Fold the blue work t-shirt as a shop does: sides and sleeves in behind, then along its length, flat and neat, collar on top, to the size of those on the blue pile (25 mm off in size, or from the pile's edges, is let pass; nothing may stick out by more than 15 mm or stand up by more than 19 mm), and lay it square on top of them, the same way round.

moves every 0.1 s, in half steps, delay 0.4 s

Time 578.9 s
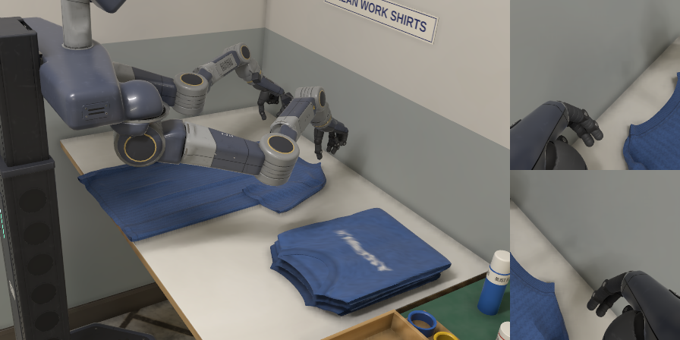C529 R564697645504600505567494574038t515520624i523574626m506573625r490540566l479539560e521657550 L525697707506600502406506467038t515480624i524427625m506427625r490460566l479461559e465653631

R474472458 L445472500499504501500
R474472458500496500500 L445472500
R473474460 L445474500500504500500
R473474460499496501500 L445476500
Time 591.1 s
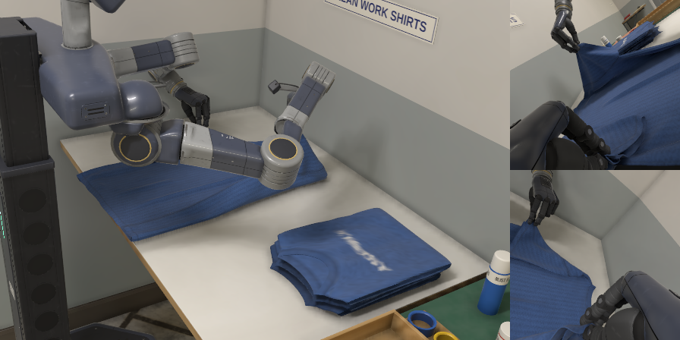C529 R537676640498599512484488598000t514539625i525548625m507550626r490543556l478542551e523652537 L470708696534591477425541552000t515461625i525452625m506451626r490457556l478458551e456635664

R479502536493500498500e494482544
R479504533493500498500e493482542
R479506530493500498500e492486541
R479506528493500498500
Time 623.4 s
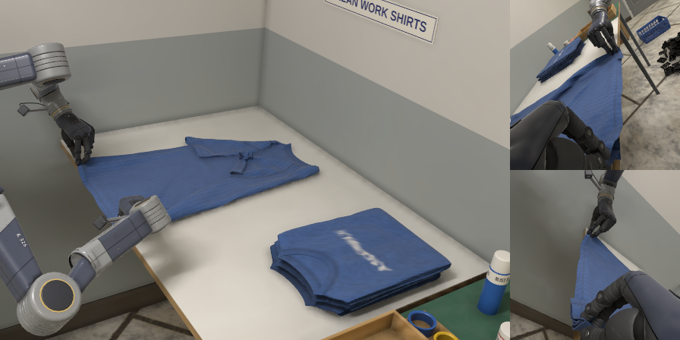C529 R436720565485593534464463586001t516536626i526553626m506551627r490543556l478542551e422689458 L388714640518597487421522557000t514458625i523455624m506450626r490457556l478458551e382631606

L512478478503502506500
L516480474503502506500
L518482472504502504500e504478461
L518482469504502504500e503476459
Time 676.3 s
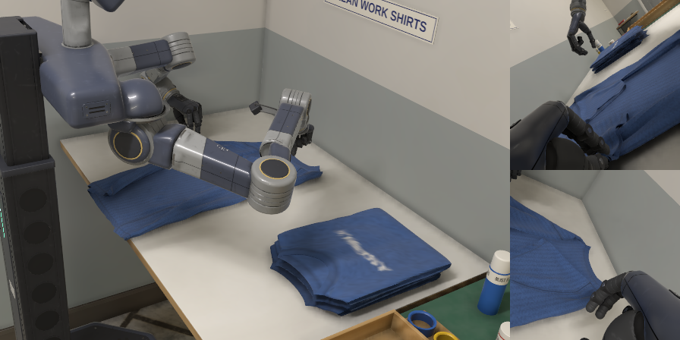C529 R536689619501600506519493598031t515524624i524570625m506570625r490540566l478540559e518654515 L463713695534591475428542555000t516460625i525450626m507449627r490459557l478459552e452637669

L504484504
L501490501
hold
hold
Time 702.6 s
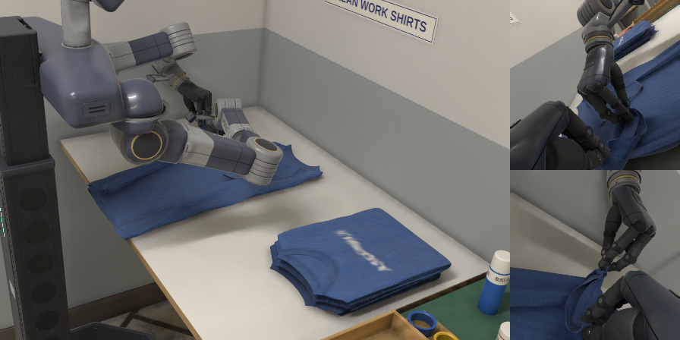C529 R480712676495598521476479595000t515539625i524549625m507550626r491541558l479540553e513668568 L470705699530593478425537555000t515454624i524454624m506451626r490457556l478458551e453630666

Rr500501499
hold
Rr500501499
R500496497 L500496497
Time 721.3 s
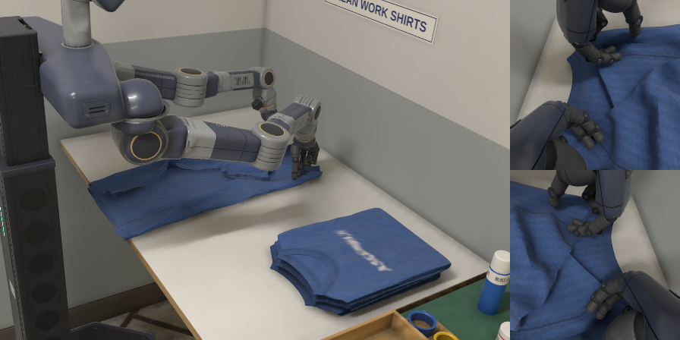C529 R545719650493596472523529593031t515524624i524569625m506570625r490540566l479539560e517657567 L522719685466594507408466518031t515477624i524431625m506430625r490460566l479461560e465650633

L495502513
L494500511i500498501
Ri500502500m500501500 L494500511
L495502513
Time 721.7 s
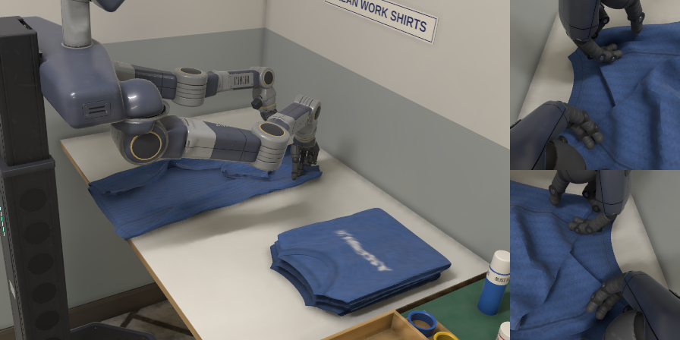C529 R545719650493596472523529593031t515524624i524569625m506570625r490540566l479539560e517657567 L522719686466594507408466518031t515477624i523431625m506431625r490460566l479461560e465650635

L495502513i501498500m499499500
L494502514
L494502514
Rm500501501 L495502513
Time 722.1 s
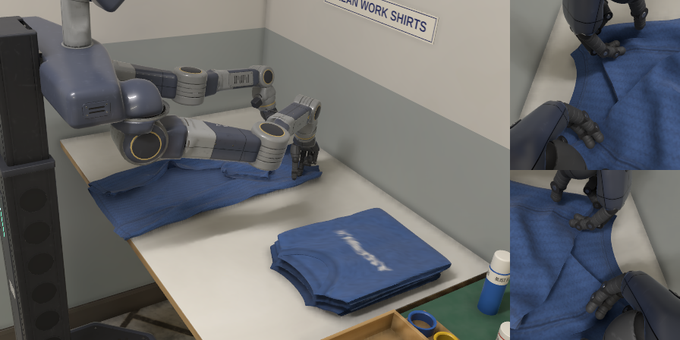C529 R545719650493596472523529593031t515524624i524570626m506570625r490540566l479539560e517657567 L522719688466594507408466518031t515477624i523430626m507430625r490460566l479461560e465650637

L495502513m500500501
L494502514i499499501
L494502514
L494502514
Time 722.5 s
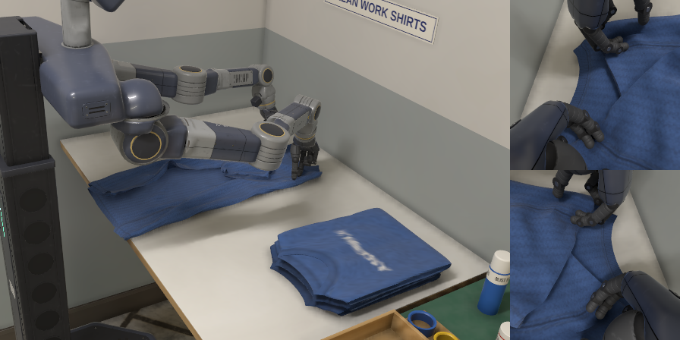C529 R545719650493596472523529593031t515524624i524570625m506570625r490540566l479539560e517657567 L522719691466594507408466519032t515477624i524430625m506430625r490460566l479461560e464651639

L494502514i499499500
L494502514
hold
hold
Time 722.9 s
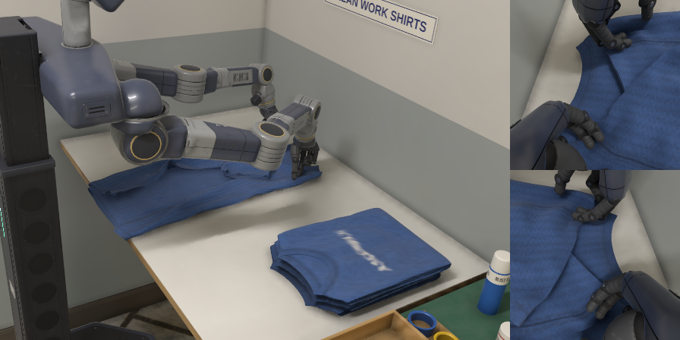C529 R545719650493596472523529593032t515524624i524570625m506570626r490540566l479539560e517657567 L521719693466594507408466519031t515477624i524430626m506430626r490460566l479461560e464651642

hold
R500490497e500490500 L494490503500500497500
R500476497501500499500e504484493 L494476503499500496500
R499464499506500497500i500499500 L496464501499500493500m500500499
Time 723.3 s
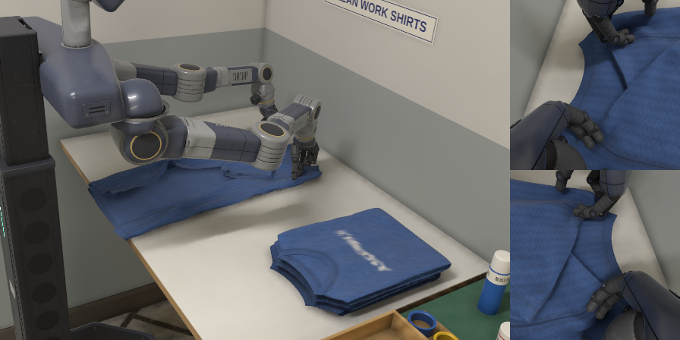C529 R545719650493596472523529593032t515524624i524570625m506570626r490540566l479539560e517657567 L521719695466594506408466519031t515477624i523430625m506430626r490460566l479461560e463651644

R497460497507500499500m500499499 L496458498499500493500i501501500e502474490
R497460494507500499500 L493458498497500491500e502474493
R497460491509500497500 L492462500498502489500e503476494
R496462490510498499500 L487462501498502489500
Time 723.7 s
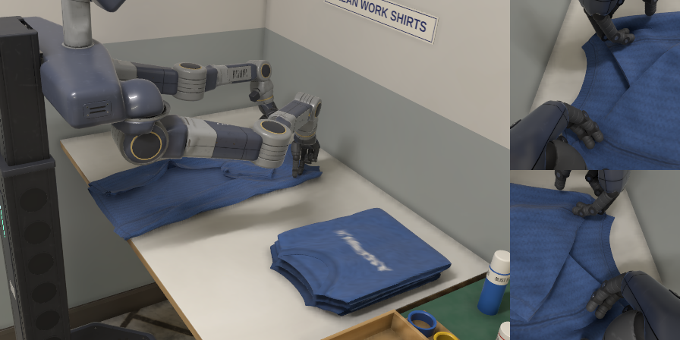C529 R545716650493596473523528593032t515524624i524571626m506571626r490540566l479539560e518655566 L521716695469595506407468519032t515477624i523429626m506430626r490460566l479461560e464650643

R495464486510496499500 L482462501498502489500
R494462479511494498500 L476462498496502487500
R492460474511494498500 L470462498496504487500
R491462467511494498500 L465460498496504487500
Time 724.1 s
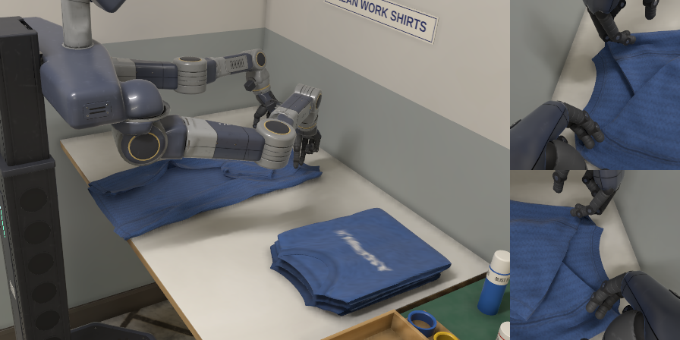C529 R545708649495598479523522595031t515524624i524570625m506570625r490540566l479539560e520653561 L520708695476597505405475520031t515477624i524430626m506430625r490460566l479461560e465644639

R488464461513496499500e506498442 L459462497496502487500
R486468456513496499500e503500436 L452466499496502487500
R486470453511494498500e499504435 L448468497496504487500
R485474449511494498500 L445472497498504489500e496470496
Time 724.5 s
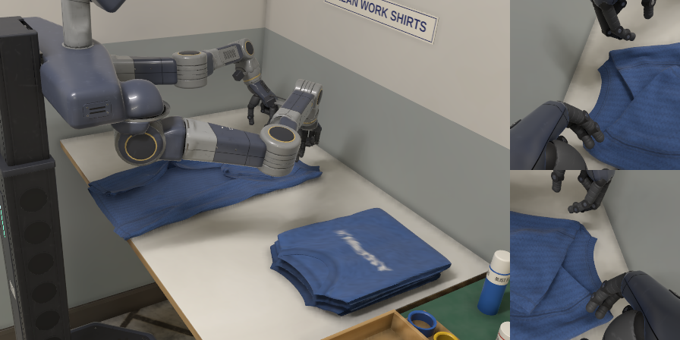C529 R544700644497599487520513597031t515524624i524570625m506570625r490540566l479539560e522652552 L515699695486599503404485522031t515477624i524430626m506430625r490460566l479461560e465638635

R485476446511496498500 L442476497498504489500
R483478444510496499500 L439478497496502490500
R483482444510496499500 L441480498496502490500
R485486449510496499500 L443486498496502490500
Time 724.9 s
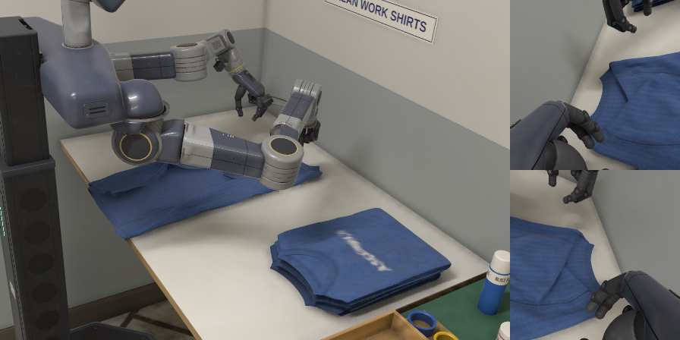C529 R542693635499600497516503599031t515524624i524570625m506570625r490540566l479539560e523652537 L505692694496600501403496525031t515477624i524430626m506430625r490460566l479461560e465632631

R484488451508496500500 L445488497497502491500e495484510
R486492456506496500500 L451490497497502494500
R488494461506498500500e483508461 L456494497497502494500
R492496477503498500500e489504477 L475496499
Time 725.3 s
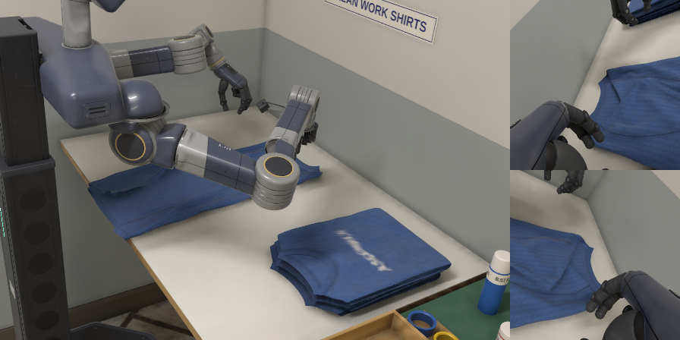C529 R539689623501600505513495599031t515524624i524570625m506570625r490540566l479539560e520655522 L493688693505600499404505527031t515477624i524430626m506430625r490460566l479461560e464627630

R496498493
L497500500
hold
R497498500 L497500500
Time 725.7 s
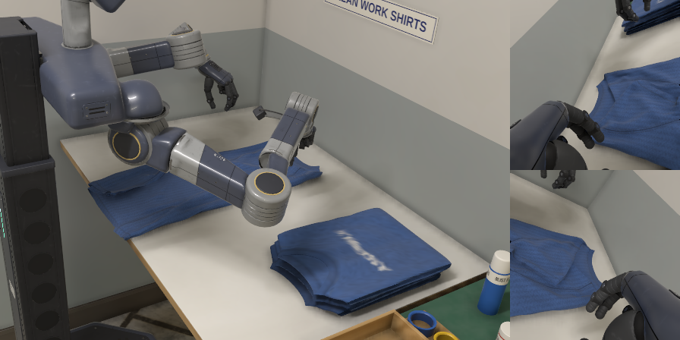C529 R537687614501599510511489599031t515524624i524570625m506570625r490540566l479539560e516659511 L484686693510599497404510528031t515477624i524430626m506430625r490460566l479461560e463624632

B495500500
B485500500
B474500500
B464500500
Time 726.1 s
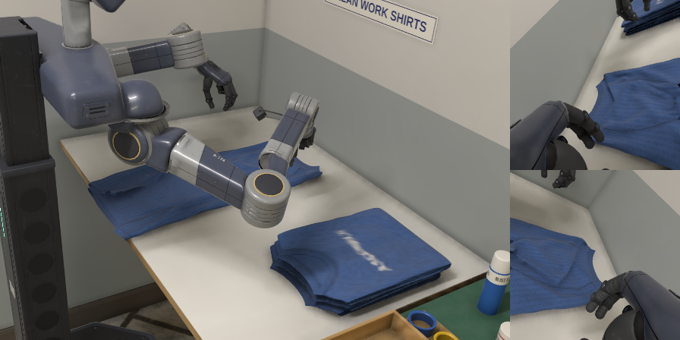C529 R537687614501599510511490599031t515524624i524570625m506570625r490540566l479539560e516659511 L484686693510599497404510528031t515477624i524430626m506430625r490460566l479461560e463624632

B456500499
B448501499
B442501499
B437500500
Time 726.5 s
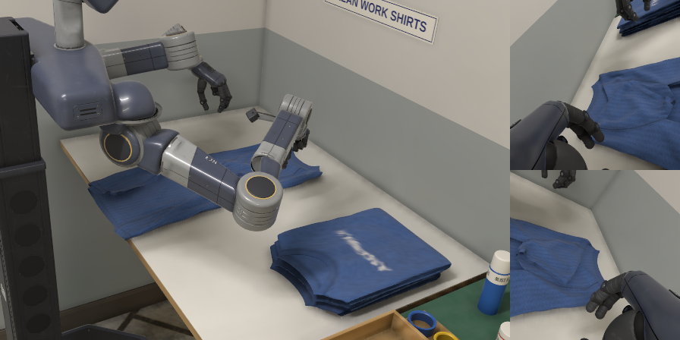C529 R530688610501600510511490599031t515524624i524570625m506570625r490540566l479539560e511659507 L478686689509600497404510528031t515477624i524430626m506430625r490460566l479461560e458623629

B434500500
B433501499
B434501499
B436500499
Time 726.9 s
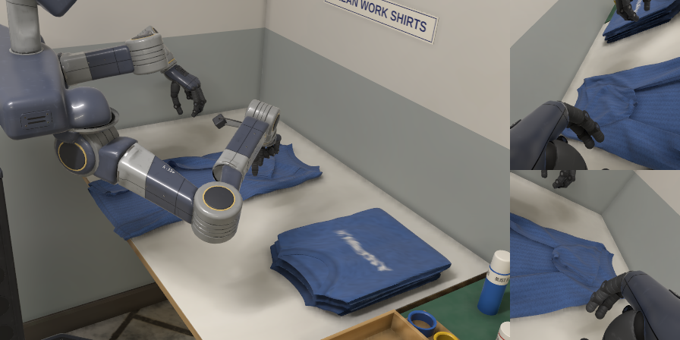C529 R510687596501599510511490599031t515524624i524570625m506570625r490540566l479539560e492659495 L458686675510599497405510528031t515477624i524430626m506430625r490460566l479461560e440623617

B439500499
B444500499
B451501500
B460501500
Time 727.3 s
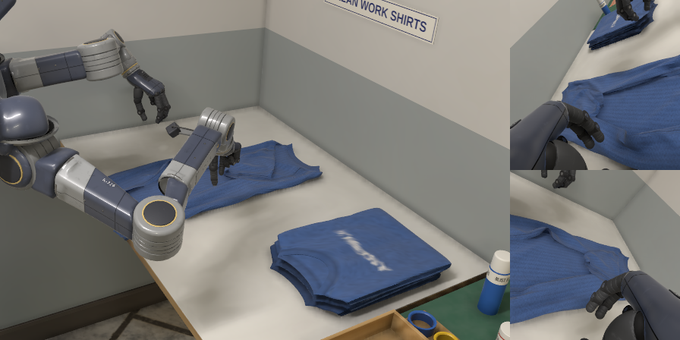C529 R486687580501599510511490599031t515524624i524570625m506570625r490540566l479539560e468659479 L433686659510599497405510528031t515477624i524430626m506430625r490460566l479461560e415624601

B469500499
B479500499
B489500500
hold
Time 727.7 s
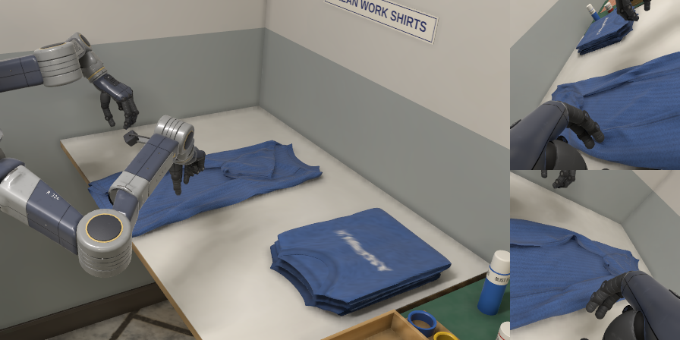C529 R466687567501599510511490599031t515524624i524570625m506570625r490540566l479539560e447659466 L414686646510599497405510528031t515477624i524430626m506430625r490460566l479461560e395624587

hold
hold
hold
hold
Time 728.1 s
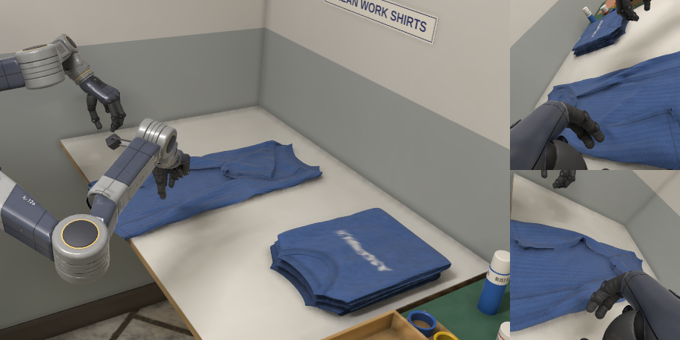C529 R460687563501599510511490599031t515524624i524570625m506570625r490540566l479539560e438659460 L407686642510599497405510528031t515477624i524430626m506430625r490460566l479461560e386624582

hold
hold
hold
hold
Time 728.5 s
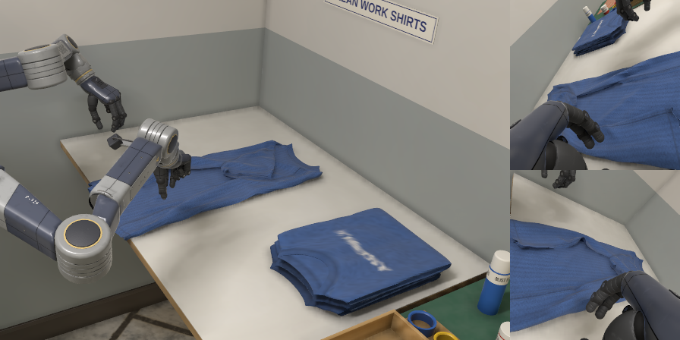C529 R460687563501599510511490599031t515524624i524570625m506570625r490540566l479539560e438659460 L408686642510599497405510528031t515477624i524430626m506430625r490460566l479461560e386624582

R496498501t500499500i500501500m500501500 Lt500501500i500499500m500499501
R487500507500498500500t500497500i500503500m500503500 L494498500t500503500i500497500m500497501
R480504514501496499500 L492500500499498499500m500497500
R475508520503494500500 L489500500
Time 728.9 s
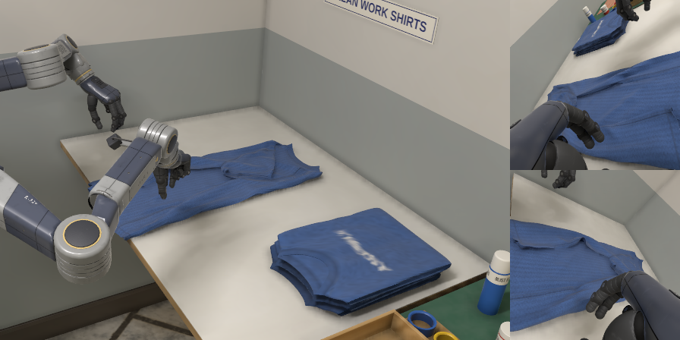C529 R460687563501599510511490599031t515524624i524570625m506570625r490540566l479539560e438659460 L408686642510599497405510528031t515477624i524430626m506430625r490460566l479461560e386624582

R472510523503494500500 L489500500500498497500
R468510525503494500500 L487500501500496497500
R467512526501494499500 L486500500
R465512530501492499500e508502523 L486500500501496499500
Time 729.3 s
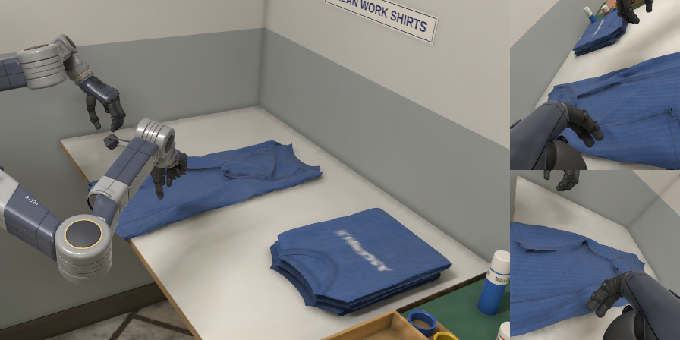C529 R457688565501599511509489599036t515521624i524572625m506572625r490540566l479539560e439660461 L407686642510599496404511528036t515479624i524427626m506427625r490460566l479461560e386624582

R464514531503492500500e506506521 L486502500500496497500
R464516531503492500500e505512523 L486502500499496499500
R462518533503490500500e505514526 L484502501499496499500
R462518536503490500500e505512528 L483500499500496497500
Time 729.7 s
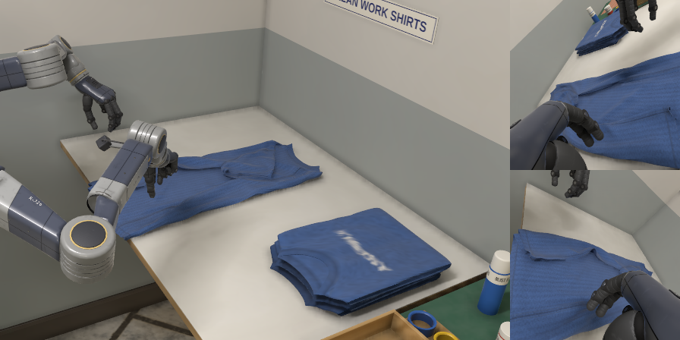C529 R451691571501599512504488599037t515521624i524573625m506573625r490540566l479539560e439662464 L405686642512599497404512526037t515480624i524427626m506427625r490460566l479461560e386623582

R462518536504492499500e503514530 L483500499500496497500
R461518537504492499500e503514530 L483500499500496497500
R461520537504490502500e503514533 L483502499500496497500
R465522539503490500500 L483502499499496499500
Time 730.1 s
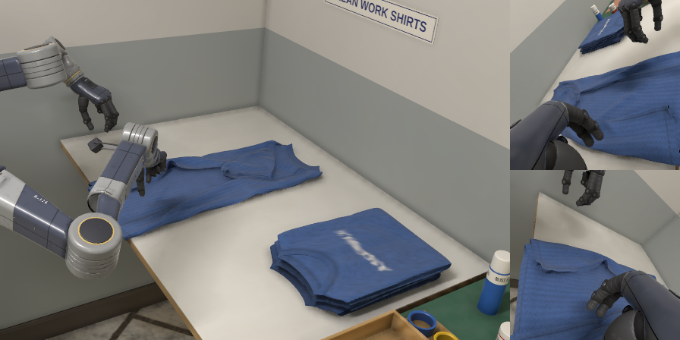C529 R443695578499599514497486599037t515521624i524573625m506573625r490540566l479539560e440664469 L402687642513599497403514522037t515480624i524427626m506427625r490460566l479461560e386623582

R463522540501492499500 L483502499499496499500
R462522541501494499500 L483500499500496497500
R463522540500494500500 L484500498500496497500
R465522539500494500500 L484500498500496497500
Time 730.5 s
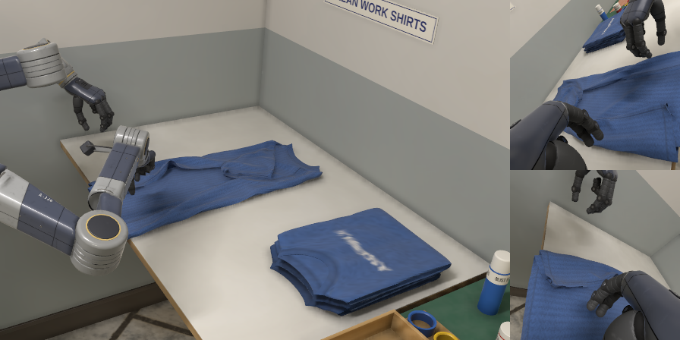C529 R435699586498599517491483598037t515521624i524573625m506573625r490540566l479539560e441666475 L399687642515599498403516519037t515480624i524427626m506427625r490460566l479461560e386623583

R466524537500494500500e499508540 L486502500499496499500
R469524534501494499500e499506537 L486502500499496499500
R474524533501494499500e496508534 L484500498500496497500
R477524528500496500500e495510532 L484500498500498497500
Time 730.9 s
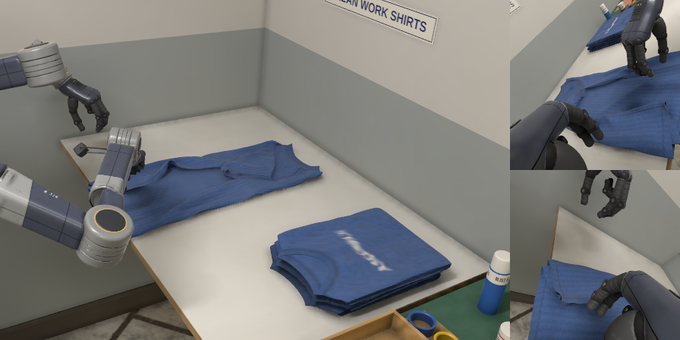C529 R427704595498599517485483597037t515521624i524573625m506573625r490540566l479539560e441669484 L396688642517598498403517516037t515480624i524427626m506427625r490460566l479461560e386623583

R481524523499496501500e496506528 L487500498499498499500
R487524521494498500500e498500532 L489502500499496499500
R492522518489500497500 L489500500
R494522517489500497500 L490500498500498497500
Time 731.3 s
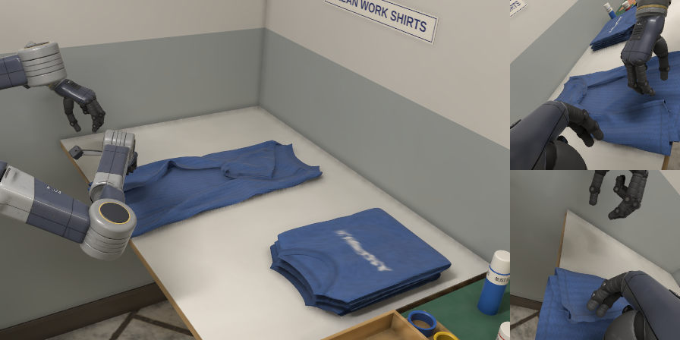C529 R421710603497599517481483597037t515521624i524573625m506573625r490540566l479539560e441671492 L393688642519598498403519513037t515480624i524427626m506427625r490460566l479461560e386623584

R495518513489500497500 L492500500
R497510506
hold
hold
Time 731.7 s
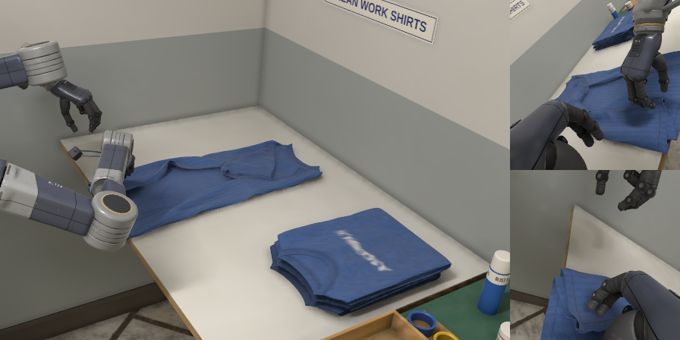C529 R419715607498599511480489597037t515521624i524573625m506573625r490540566l479539560e440670499 L391688642520598498403520511037t515480624i524427626m506427625r490460566l479461560e386623585

hold
hold
hold
R499500499
